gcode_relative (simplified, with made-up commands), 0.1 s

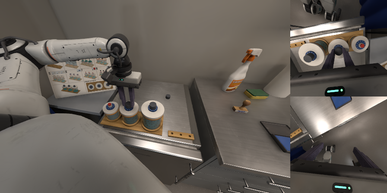R 400 -300 245, 0 0 -100, -11 -99 0, 128. L 333 329 136, 0 0 -100, -46 89 0, 32. Base. Head 40 42. Camera 134 54 479, 57 48 -67, 64 -76 0

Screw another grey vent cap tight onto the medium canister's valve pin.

T2 G91 G1 X0.0 Y-0.1 Z-2.5 A0.0 B0.0 C-0.7 S19.6
